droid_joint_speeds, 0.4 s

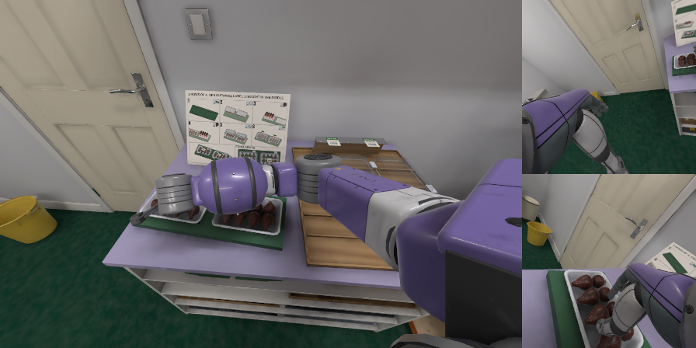R joints 89 26 -77 100 16 -78 76, 595 -31 851, 21 0 -98, 98 -3 21, 26, tips 15 19 124, 14 75 125, 6 44 71, -10 40 64. L joints 31 67 54 115 79 -113 7, 349 471 1112, 0 0 -100, -100 0 0, 96, tips 15 12 123, 21 -106 124, 4 -106 125, -13 -107 122. Torso joints 397. Base. Head -34 42. Camera 166 -47 1283, 61 -42 -68, -56 -83 0

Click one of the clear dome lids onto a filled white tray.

[0.28, 0.03, 0.17, -0.38, 0.75, 0.12, -0.57, 0.73, 0.000, 0.000, 0.000, 0.000, 0.000, 0.000, 0.001, -0.001, 0.006, 0.000, 0.000, 0.000, 0.00, 0.00, 0.00, 0.00, 0.00, 0.00, 0.00, 0.00, 0.000, 0.000, 0.000, 0.000, 0.000, 0.000, 0.000, 0.000, 0.000, 0.000, 0.000, 0.000, 0.000, 0.000, 0.000, 0.000, 0.00, 0.00]
